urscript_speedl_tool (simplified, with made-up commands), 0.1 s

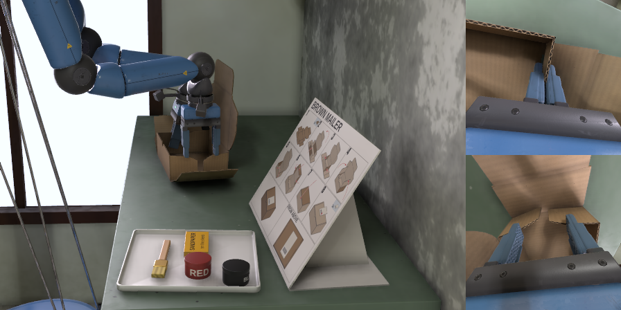R -74 510 1648, 2 100 0, -97 2 -25, 69. L -164 556 1869, -27 96 -8, -25 1 97, 6. Base. Camera 593, 1 30 95, 100 -2 0

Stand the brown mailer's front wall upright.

right: speedl(in_tool([0.000, 0.000, 0.000, 0.00, 0.00, 0.00]), a=5)
right: rq_move(65)
left: speedl(in_tool([0.000, 0.000, 0.000, 0.00, 0.00, 0.00]), a=5)
left: rq_move(199)
set_base([0.000, 0.000, 0.00])
